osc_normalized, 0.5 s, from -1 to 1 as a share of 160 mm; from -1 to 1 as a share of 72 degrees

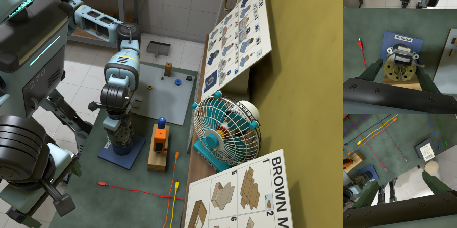R 499 -439 423, 0 0 -100, -16 -99 0, 110. L 459 -103 144, 0 0 -100, 8 100 0, 85. Base. Camera 728 -528 943, -11 58 -81, 95 30 9

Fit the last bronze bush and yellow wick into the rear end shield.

[0.000, 0.000, 0.000, 0.000, 0.000, 0.000, -1.00, 0.005, 0.002, 0.134, 0.001, 0.000, 0.014, -0.54, 0.000, 0.000, 0.000]
